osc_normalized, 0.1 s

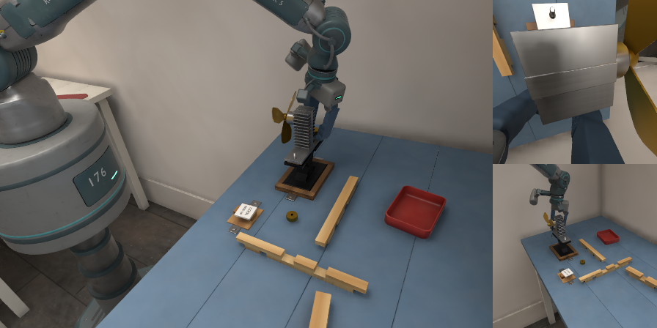R 658 225 923, -18 16 -97, -73 64 24, 34. Base. Camera 733 -509 1340, -28 77 -58, 96 25 -12

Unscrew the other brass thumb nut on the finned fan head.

[0.000, 0.000, 0.000, 0.000, -0.002, -0.008, 0.79, 0.000, 0.000, 0.000]
